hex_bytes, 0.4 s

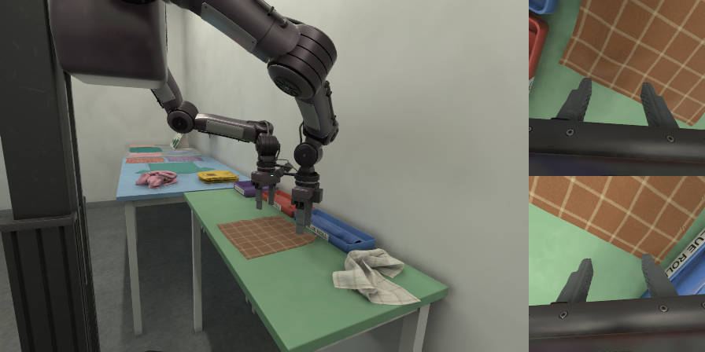R 124 298 738, 0 100 0, 45 0 89, 57. L 14 298 928, 1 100 0, -63 0 -77, 57. Base. Camera 365, 1 21 98, 100 -3 0

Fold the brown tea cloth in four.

8FC78682B8067FCAFB7BF7C88CE8267FE8029E27AC800800800
